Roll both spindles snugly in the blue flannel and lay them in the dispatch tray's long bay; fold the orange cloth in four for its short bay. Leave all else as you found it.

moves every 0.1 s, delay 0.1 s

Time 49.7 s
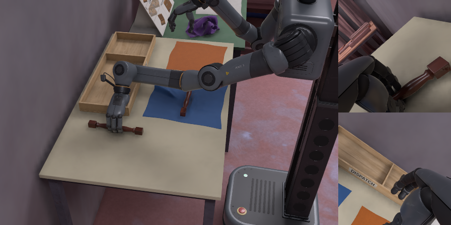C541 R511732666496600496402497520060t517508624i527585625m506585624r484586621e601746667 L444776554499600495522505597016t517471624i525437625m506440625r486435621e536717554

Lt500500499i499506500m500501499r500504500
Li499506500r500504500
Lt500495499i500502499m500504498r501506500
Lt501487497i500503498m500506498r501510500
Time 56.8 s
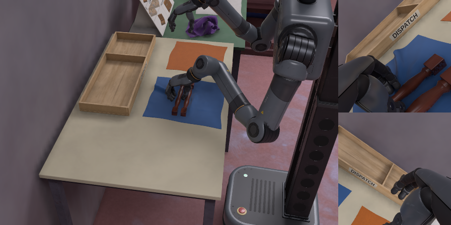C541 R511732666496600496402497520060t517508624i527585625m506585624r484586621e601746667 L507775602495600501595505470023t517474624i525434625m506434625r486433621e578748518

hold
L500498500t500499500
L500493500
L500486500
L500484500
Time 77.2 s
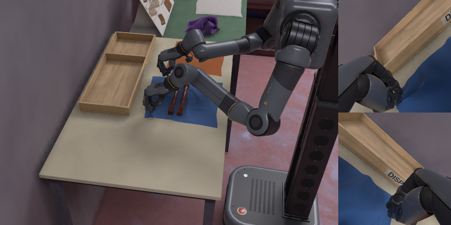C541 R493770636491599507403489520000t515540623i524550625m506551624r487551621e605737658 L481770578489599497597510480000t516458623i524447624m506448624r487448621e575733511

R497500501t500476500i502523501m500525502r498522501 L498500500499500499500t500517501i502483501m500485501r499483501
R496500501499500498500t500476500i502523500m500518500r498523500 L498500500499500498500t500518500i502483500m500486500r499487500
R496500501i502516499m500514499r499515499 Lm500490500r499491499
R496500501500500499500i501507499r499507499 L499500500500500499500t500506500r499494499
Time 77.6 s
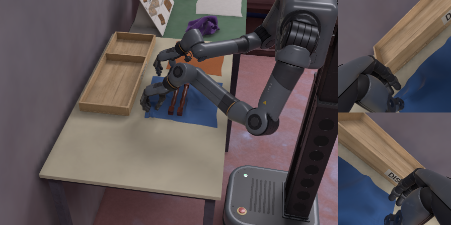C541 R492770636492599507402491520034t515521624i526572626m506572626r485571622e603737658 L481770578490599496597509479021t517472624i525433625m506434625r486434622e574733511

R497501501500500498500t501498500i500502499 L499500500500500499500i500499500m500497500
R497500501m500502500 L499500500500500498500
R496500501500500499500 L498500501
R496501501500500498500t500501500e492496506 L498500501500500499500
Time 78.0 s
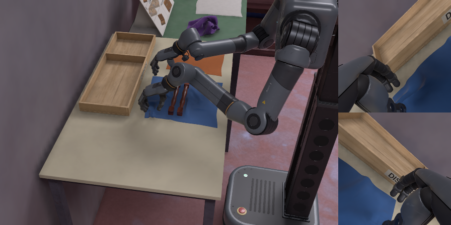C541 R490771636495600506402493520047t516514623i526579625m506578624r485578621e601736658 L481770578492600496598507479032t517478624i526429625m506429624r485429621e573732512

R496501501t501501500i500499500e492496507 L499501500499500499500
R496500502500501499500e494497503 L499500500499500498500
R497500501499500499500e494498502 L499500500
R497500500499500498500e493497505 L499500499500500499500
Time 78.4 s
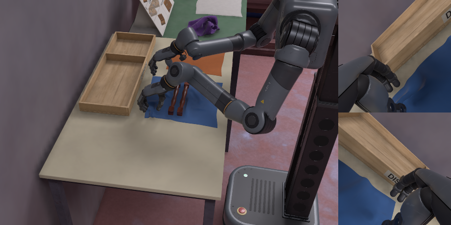C541 R488771637497600506402496521047t517515623i526578625m506578624r485578621e598735660 L480770578495600495598504479032t517478624i526429625m506429624r485428621e572732513

R497505501e495497505 L499505499
R498513501 L499512500
R500515500 L500515501
R501511499 L501511500
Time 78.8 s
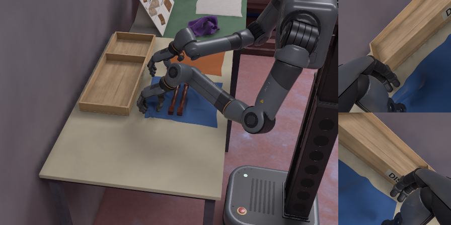C541 R487774637499600506402498521046t517515623i526578625m506578624r485578621e596734661 L479773578496600495598503479032t517478624i526429625m506429624r485428621e571732513

R501507500 L501508500
R501507500 L501507500
R500505500 L500506500
L500506500
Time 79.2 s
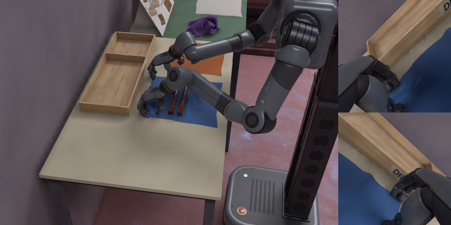C541 R488777637498600505402497521046t517515623i526578625m506578624r485578621e597734661 L480776578495600496598504479032t516478624i526429625m506429624r485428621e572733513

Rt500500501 Lt501500500
hold
Rt500500501i500499500r500499500 Li500502500
R499506501t500501500r500495500 Lt501497500i500503500m500501500r500505500
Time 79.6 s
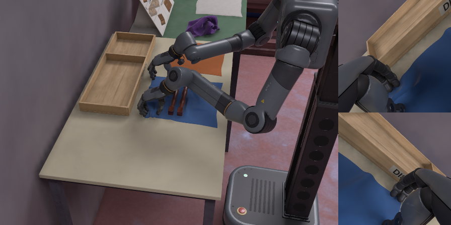C541 R488777637499600505402497520046t516515623i526578625m506578624r485578621e596734660 L480776578495600496598504479032t516477623i526429625m506429624r485428621e572733514

Rt501506500i500496500m500498500r501494500 L499506500t502491499i500506499m500502500r501506500
R499507501t501511498i500494499m500497499 Lt502485497i499508498m500504499
Rt502517497i499492498m500495499r500497500 L498506500t502483497i499508498m500504499r500504500
Rt502514498i500494499r500498500 Lt502487497m500504499r500503500
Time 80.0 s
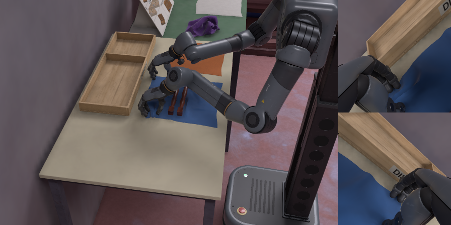C541 R488777637499600505402498520042t516516624i526574625m506576624r485573621e596734660 L480776578496600495598503479023t516473623i525435624m506431624r486434621e572733514

R497506502t502513498i500495499m500496500r500497500 L497505500500500501500t501492498i500504499m500504499r500503500
Rt501507499i500497500m500496500r500496500 Lt501495499i500503500m500504500r500503500
R498505501501500501500t501509499i500496500m500496500 L500504500500500501500i500502500m500503500r500503500
Rt500505500m500497500r500497500 Lt500497500i500502500m500503500r500503500
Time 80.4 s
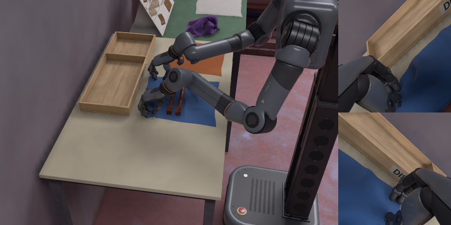C541 R487777637499600505402498520023t517529621i525567623m506571624r485569621e596734660 L479777578494600496598505479004t518459620i525441622m506436623r486437621e572733514

R498505501500500501500t501507499i500496500m500497500r500497500 L500504500500500500500t500497500i500503500m500503500r500503500
R498505502500500502500m500497500r500496500 L499504500500500500500i500503500r500503500
Rt501507499i500496500m500496500 L499504500500500500500t500497499i500504500m500503500r500503500
R499504501501500501500r500497500 L500504500500500500500t500496498i500504499r500503500
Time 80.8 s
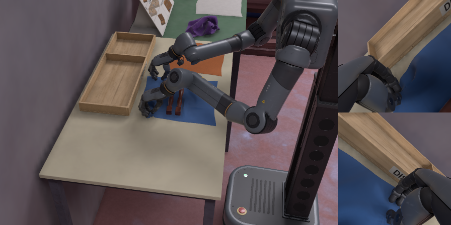C541 R487777637497600505402496520014t517534621i525563623m506567624r486565621e596734660 L479777578493600496598507479000t518457620i524443623m506439623r486441621e573733514

R498504501501500501500t501506499i500496499m500496499r500497500 Lt500495498i500504499m500503499
Rt501506499i500496499m500496499r500497500 L499504500500500500500i500504499r500502500
R499504502500500501500i500496499r500497500 Lm500501500
Rt500504499m500498500 Li500504499
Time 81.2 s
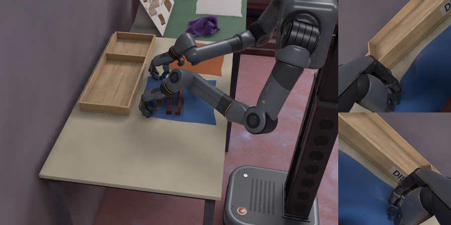C541 R486778637495600506402494520004t518540620i525559623m506563623r486561621e597735660 L479777578492600497598508479000t517457620i524445623m506442623r487444621e573733513

R499503501501500501500t500503499i500497500m500498500r500497500 L500504499499500500500t501495499m500501500
Rm500498500 Lr500501500
R499502501t500503499m500498500 L500503499500500500500i500504499
Rt500504499i500497499m500498500r500498500 Lt501495498i500505499m500501500r500501500
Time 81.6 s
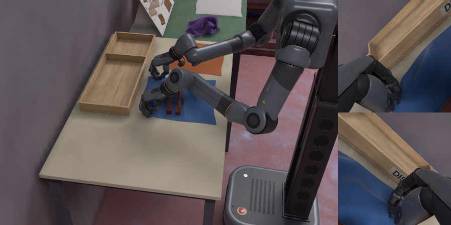C541 R486778637493600507402492520000t518542620i524556623m506560623r486558621e597735661 L479777578491600497597508479000t517456620i524445623m506443623r487445621e573733513

R499501501t500505499m500498500 L500502500t501494498r500501500
Ri500497499r500498500 L500502500m500501500
Ri500496499 Lr500501500
Rt501505498m500498500 Lm500502500r500501500
Rr500499500 Li500505498
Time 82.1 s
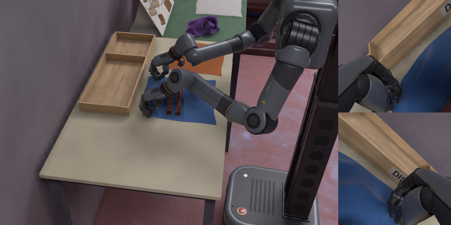C541 R486778637494600507402492520000t517543620i524556623m506557623r487556621e597735661 L479777578491600497597509479000t516455620i524446623m506445623r487447621e573733513

Ri500495499 Lr500501500
Rr500499500 Lt502494498
R501499501t501506499 L500499499
R503494500500501501500m500499500r500499500 L501495499500500501500
R503490500t501506498i500495498m500498500r500499500 L502491500i500505498
R504488499500500501500t501506498i500495499r500498500 L502489500500500501500
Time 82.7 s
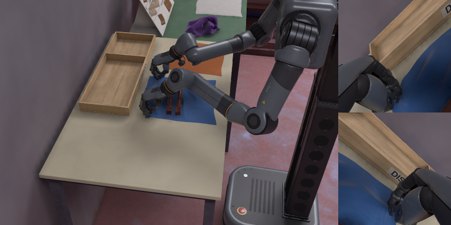C541 R487776637493599507402491520000t517545620i524554623m506556623r487554621e598735661 L479775578490599497597509479000t516454620i524446623m506445623r487448621e574733513

R505489499 L502488500500500502500
R504490499500500501500i500494498m500498499 L502489499t501507503i500499501m500500501r500503500
R503493499t501506498i499493498r500499500 L501492499500500501500t501505503i500501501m500503501r500505500
Rt500496503i500497501m500498501r500495500 Li500502501r500501500
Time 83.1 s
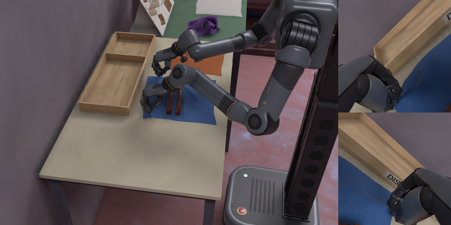C541 R488771637491599507403490520000t517545621i524555624m506554623r487553621e600735661 L480770578488599497597511479000t516457621i524445624m506445624r487449621e574733512

R500499500m500498502r500499500 L500500500t500500501i500504500m500504500r500499500
Rt500498502i500497500m500498501 Lt501497499i500502499m500501499
Rt501502500i500496499m500499500 Lt501491497i500506498m500502499
Rt502509497i499492498m500498499 Lm500502499r500499500
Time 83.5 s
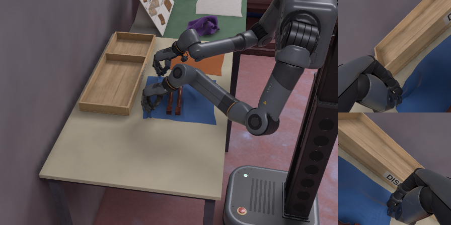C541 R488771637491599507403490520000t516541623i524553625m506553625r487551621e600735661 L479770578488599497597512479000t517459623i524447624m506448624r487449621e574733512

Rt501504499i500496499m500499500 Lt501498499i500502499m500501500
Lt501499500i500502499
hold
R501500499t501503499i500500499 L501499501
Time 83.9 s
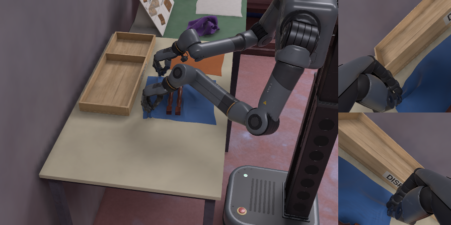C541 R488771637491599507403490520000t516541624i524550625m506552625r487551621e600735661 L480770578488599497597512479000t517459623i524447624m506448624r487448621e574733512

R501500499500499501500
Rt501503499i500501500 L500500500
Rm500499500
hold
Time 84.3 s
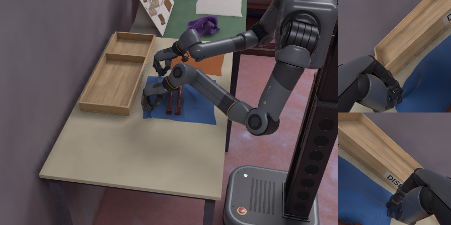C541 R489771637490599507403489520000t516540624i524550625m506552625r487551621e600735662 L480770578488599497597512479000t517459623i524447624m506448624r487448621e574733512

hold
hold
hold
Rt500503499
hold
hold
Rt501503499
hold
hold
hold
Rt501504499
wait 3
Rt501503499i500502500
Ri500502500
Ri500502500
Ri500502500
Ri500502500
Ri500502500
Ri500502500
Ri500502500
Rt500503499i500502500
Ri500502500
Ri500502500
Ri500502500
Ri500502500
Ri500502500
Ri500502500
Ri500502500
Ri500502500
Ri500502500
Ri500502500
Ri500502500
Ri500502500
Ri500502500
Ri500502500
Ri500502500
Ri500502500
Ri500502500
Ri500502500
Ri500502500
Ri500502500
Ri500502500
Ri500502500
Ri500502500
Ri500502500
Ri500502500
Ri500502500
Ri500502500
Ri500502500
Ri500502500
Ri500502500
Ri500502500
Ri500502500
Ri500502500
Ri500502500
Ri500502500
Ri500502500
Ri500502500
Ri500502500
Ri500502500
Ri500502500
Ri500502500
Ri500502500
Ri500502500
Ri500502500
Ri500502500
Ri500502500
Ri500502500
Ri500502500
Ri500502500
Ri500502500
Ri500502500
Ri500502500
Ri500502500
Ri500502500
Ri500502500
Ri500502500
Ri500502500
Ri500502500
Ri500502500
Ri500502500
Ri500502500
Ri500502500
Ri500502500
Ri500502500
Ri500502500
Ri500502500
Ri500502500
Ri500502500
Ri500502500
Ri500502500
Ri500502500
Ri500502500
Ri500502500
Ri500502500
Ri500502500
Ri500502500
Ri500502500
Ri500502500
Ri500502500
Ri500502500
Ri500502500
Ri500502500
Ri500502500
Ri500502500
Ri500502500
Ri500502500
Ri500502500
Ri500502500
Ri500502500
Ri500502500
Ri500502500
Ri500502500
Ri500502500
Ri500502500
Ri500502500
Ri500502500
Ri500502500
Ri500502500
Ri500502500
Ri500502500
R499499500t501502499i500504500m500501499r500501500 L500500501t501499500i500501500m500499500r500499500
R498499500500500499500t500494500i501512502m500509500r499509501 L499499503500501499500t500507501i501493501m500491501r499491501
R497500501500500498500t500482500i502520501m500515501r499514500 L499499504t500518501i501487500m500482501r499486500
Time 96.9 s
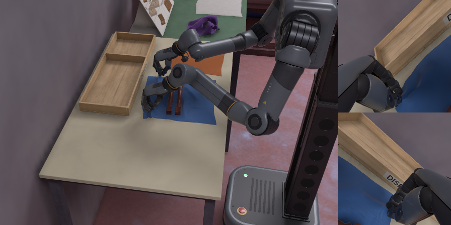C541 R488771637491599507403489520000t515539623i524551625m506552624r487552621e600735662 L480770578488599497597511479000t517459623i524447625m506448624r487448621e574733512

R496500501500499498500t501478500i502524501m500517500r498517500 L498500505500501498500t500523500i502483500m500479500r498482500
R496499500i502518499m500515500r499511499 L498500505i502483500r499488499
R496499501500499499500t501492500i501510499m500510500r499510499 L498499505499501498500m500492500r499489500
R496500501500499498500i500503499r499507500 L499500505
